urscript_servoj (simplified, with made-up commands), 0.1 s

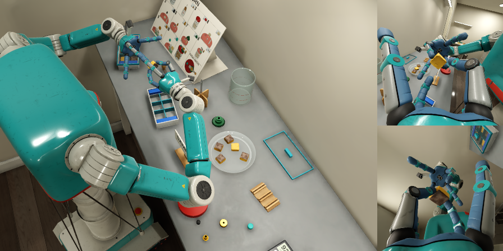R joints 38 37 -37 111 -64 37 6, 404 0 300, 1 100 0, -86 1 -50, 26, tips 0 -20 123, 83 0 118, 0 19 122, -83 0 118. L joints 29 37 -25 113 -62 48 -86, 399 55 302, 0 -100 1, -51 1 86, 46, tips 0 30 123, 95 0 110, 0 -29 123, -96 0 109. Torso joints 559. Base. Camera -82 -775 1272, 36 43 -83, 77 -63 1
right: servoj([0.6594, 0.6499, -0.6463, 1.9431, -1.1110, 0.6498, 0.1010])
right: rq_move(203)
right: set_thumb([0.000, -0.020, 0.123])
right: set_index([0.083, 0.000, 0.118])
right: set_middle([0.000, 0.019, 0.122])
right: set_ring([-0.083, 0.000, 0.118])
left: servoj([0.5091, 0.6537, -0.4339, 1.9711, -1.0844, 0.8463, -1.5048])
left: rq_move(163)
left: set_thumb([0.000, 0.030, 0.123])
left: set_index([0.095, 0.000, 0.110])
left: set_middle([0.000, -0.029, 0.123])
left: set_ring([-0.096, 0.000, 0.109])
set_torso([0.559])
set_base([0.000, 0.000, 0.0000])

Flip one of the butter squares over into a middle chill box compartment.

right: servoj([0.6592, 0.6495, -0.6454, 1.9425, -1.1103, 0.6507, 0.0997])
right: rq_move(233)
right: set_thumb([0.000, -0.016, 0.121])
right: set_index([0.083, 0.000, 0.119])
right: set_middle([0.000, 0.013, 0.120])
left: servoj([0.5215, 0.6424, -0.4463, 1.9623, -1.0924, 0.8421, -1.5016])
left: set_index([0.097, 0.000, 0.108])
set_base([0.000, 0.000, 0.0005])
